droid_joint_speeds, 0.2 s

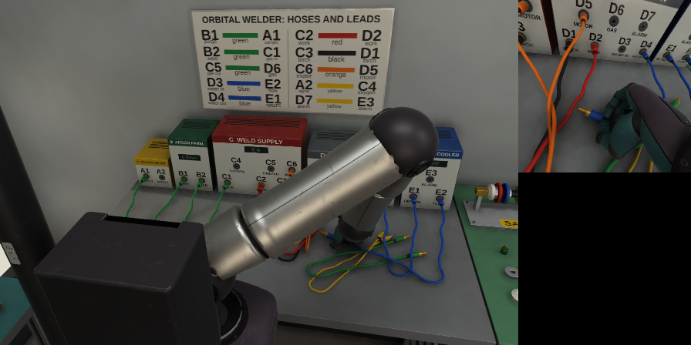R joints 66 61 34 108 -36 -12 14, 513 -194 -2, 16 37 -91, 91 -40 0, 0, tips 18 36 106, 19 55 107, 6 44 70, -10 41 62, -21 40 56. Torso joints 692. Base. Camera -368 -211 761, 83 21 -53, 21 -98 -5

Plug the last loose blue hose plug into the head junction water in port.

[0.10, -0.15, 0.13, 0.06, 0.00, 0.13, 0.05, 1.00, 0.000, -0.008, 0.003, -0.004, 0.010, 0.006, 0.000, 0.000, -0.009, 0.000, 0.000, -0.008, -0.003, -0.005, -0.002, 0.000, 0.000, 0.000, 0.00]
